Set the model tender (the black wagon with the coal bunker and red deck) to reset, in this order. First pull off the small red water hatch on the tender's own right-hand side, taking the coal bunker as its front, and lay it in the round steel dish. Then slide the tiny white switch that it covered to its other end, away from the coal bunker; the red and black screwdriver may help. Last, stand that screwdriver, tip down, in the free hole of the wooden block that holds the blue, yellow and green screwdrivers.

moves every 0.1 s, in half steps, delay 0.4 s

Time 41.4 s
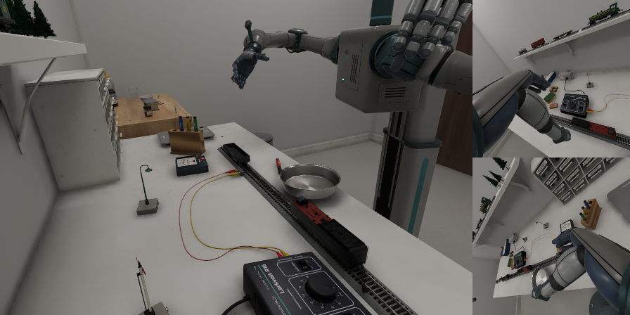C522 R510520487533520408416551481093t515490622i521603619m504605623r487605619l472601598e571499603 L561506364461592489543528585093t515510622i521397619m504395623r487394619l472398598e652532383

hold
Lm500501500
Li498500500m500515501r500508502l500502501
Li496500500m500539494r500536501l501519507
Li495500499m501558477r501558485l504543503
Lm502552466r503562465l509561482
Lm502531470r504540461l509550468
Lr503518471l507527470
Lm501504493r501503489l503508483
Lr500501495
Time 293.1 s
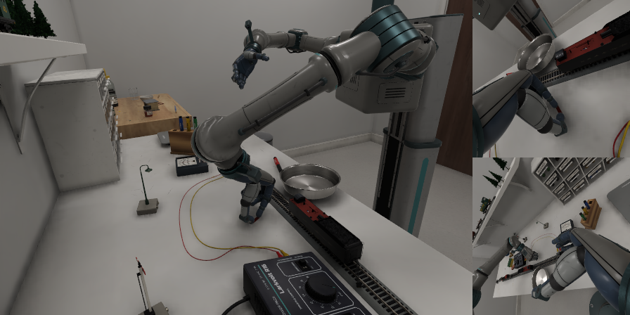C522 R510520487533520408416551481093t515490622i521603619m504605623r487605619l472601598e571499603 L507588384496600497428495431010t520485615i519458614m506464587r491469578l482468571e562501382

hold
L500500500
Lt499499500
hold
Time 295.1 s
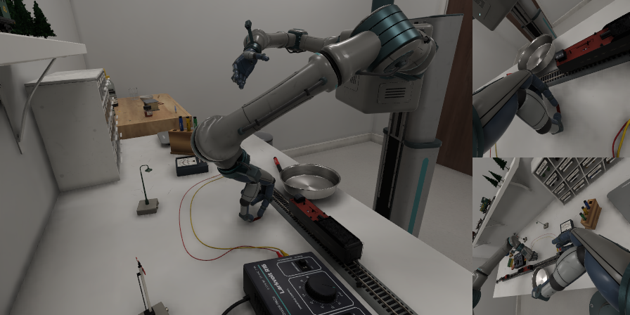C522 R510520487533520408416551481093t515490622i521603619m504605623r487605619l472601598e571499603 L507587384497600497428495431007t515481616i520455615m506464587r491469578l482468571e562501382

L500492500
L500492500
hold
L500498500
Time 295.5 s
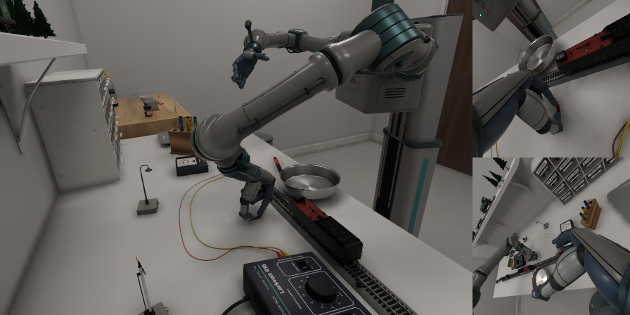C522 R510520487533520408416551481093t515490622i521603619m504605623r487605619l472601598e571499603 L507586384497600497428495431007t515481616i521455615m506464587r491469578l482468571e563501382

hold
hold
L500488500
L500474500
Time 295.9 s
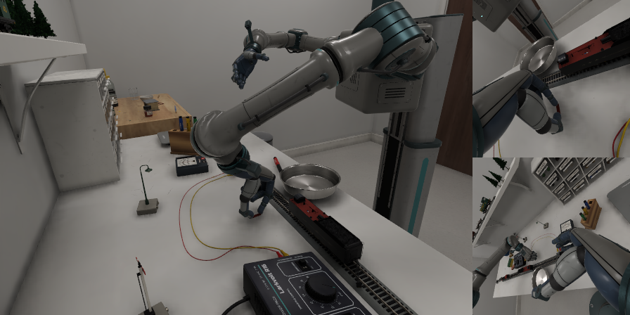C522 R510520487533520408416551481093t515490622i521603619m504605623r487605619l472601598e571499603 L507585384497600497428495431007t515481616i521455615m506464587r491469578l482468571e563500381

L500466500
L500464500
L500470500
L500476500
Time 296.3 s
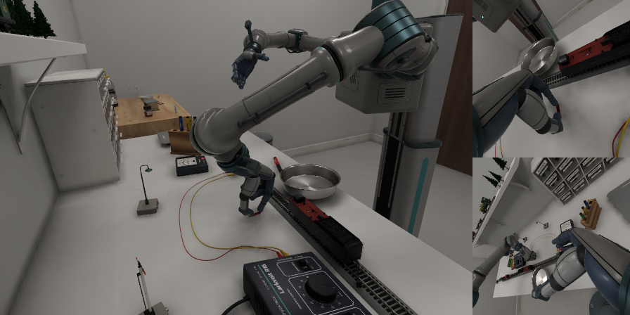C522 R510520487533520408416551481093t515490622i521603619m504605623r487605619l472601598e571499603 L507583384497600497428495431007t515481616i521455615m506464587r491469578l482468571e563500381

L500486500
hold
hold
L514498512
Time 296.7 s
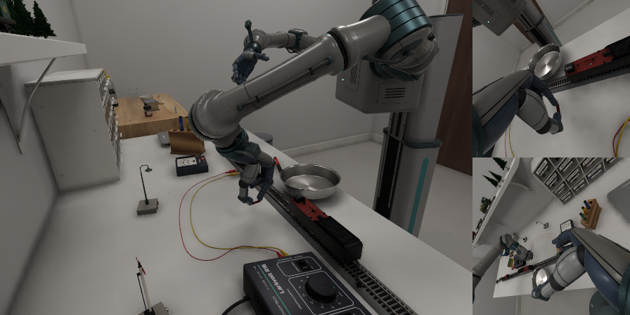C522 R510520487533520408416551481093t515490622i521603619m504605623r487605619l472601598e571499603 L507575384496600497428495431007t515481616i521455615m506464587r491469578l482468571e565496381

L531494525
L547490537
L559488547
L566490552
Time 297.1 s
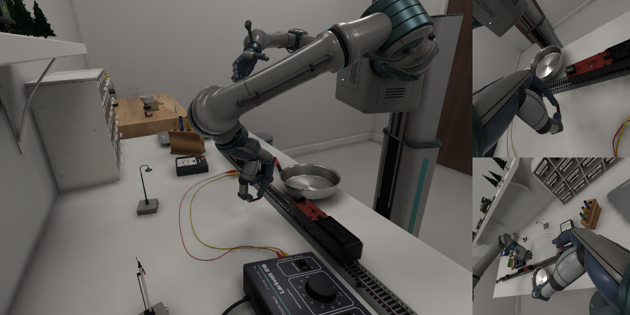C522 R510520487533520408416551481093t515490622i521603619m504605623r487605619l472601598e571499603 L507575384497600497428495431007t515481616i521455615m506464587r491469578l482468571e565496381

L568492555
L554494545
L526498522
hold
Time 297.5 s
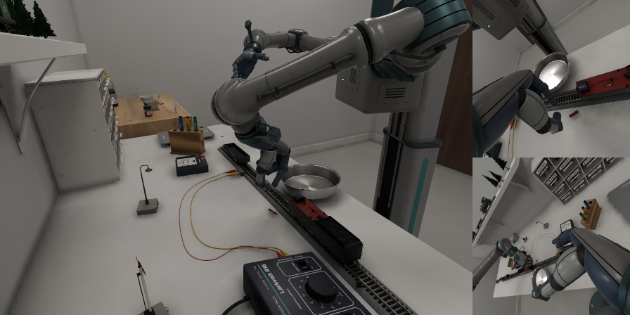C522 R510520487533520408416551481093t515490622i521603619m504605623r487605619l472601598e571499603 L520573395496600496428495431005t515480615i520456614m506464587r491469578l482468571e579494373

hold
hold
L484500480t500502501i500495502
L469500459t500510499i498471503
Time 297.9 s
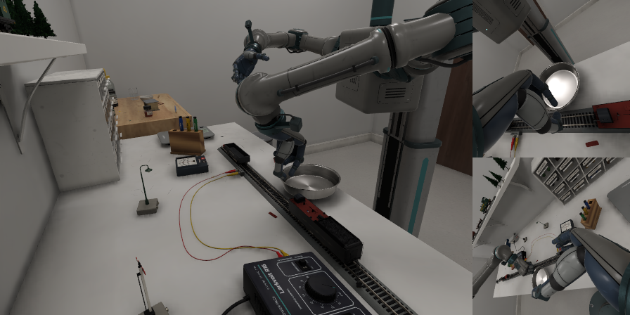C522 R510520487533520408416551481093t515490622i521603619m504605623r487605619l472601598e571499604 L527572401496600497428495431005t515480615i520456614m506464587r491469578l482468571e586497370

L456508447t500510498i495460499
L451516439498500502500t500508498
L454522445497500505500t500500499i496483501l501500500
L462526454t499500499i498495498
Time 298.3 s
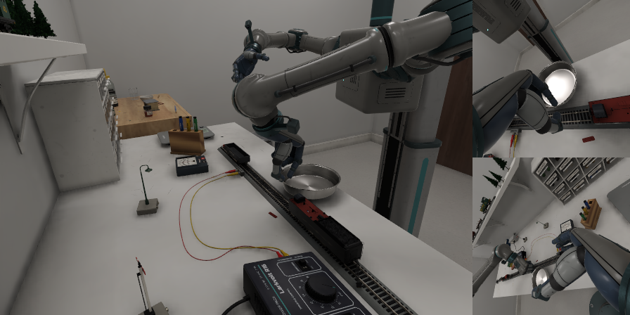C522 R510520487533520408416551481093t515490622i521603619m504605623r487605619l472601598e571499603 L524572396497600497428495431011t515482616i521449616m506464587r491469578l482468571e583495371

L472526464496500503500
L479520473t500501499
L489510486t499501500
L497504496t501500500
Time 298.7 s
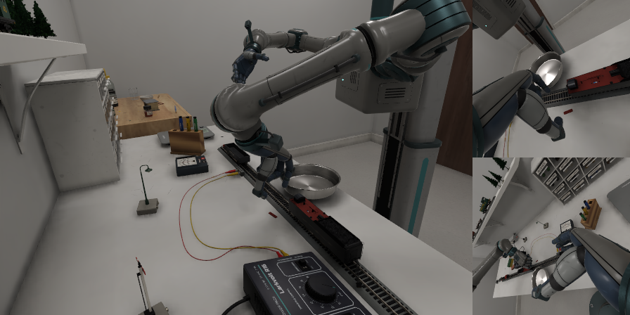C522 R510520487533520408416551482093t515490622i521603619m504605623r487605619l472601598e571499603 L514576384495600496428494431034t515488613i515416616m506464587r491469578l482468570e573495376

L500500500
hold
hold
hold
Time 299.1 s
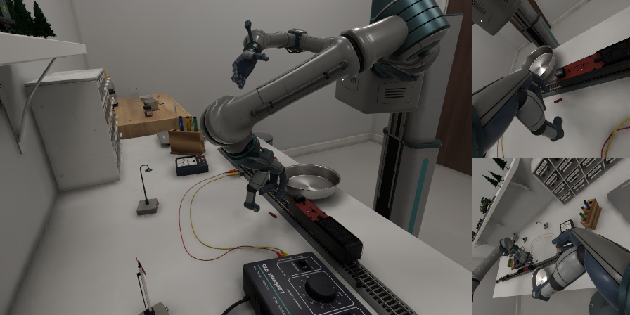C522 R510520487533520408416551481093t515490622i521603619m504605623r487605619l472601598e571499603 L512579381495600495428493431035t514489613i515416613m506464587r491469578l482468570e570497377

Li504505503
hold
Li504505503
Li504505502
Li504505502
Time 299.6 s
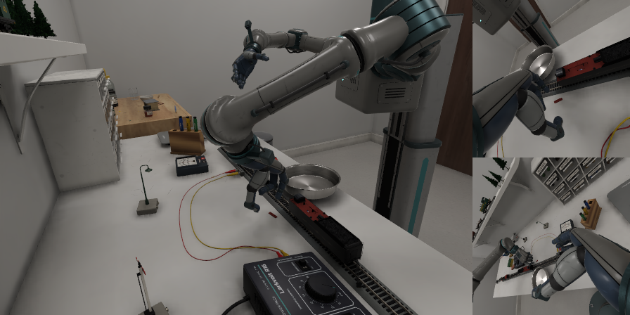C522 R510520487533520408416551481093t515490622i521603619m504605623r487605619l472601598e571499603 L512579381494600495428492431034t515489613i515416614m506464587r491469578l482468570e570497377

Li504505502
Li502505501
Li501505501
Li500505501
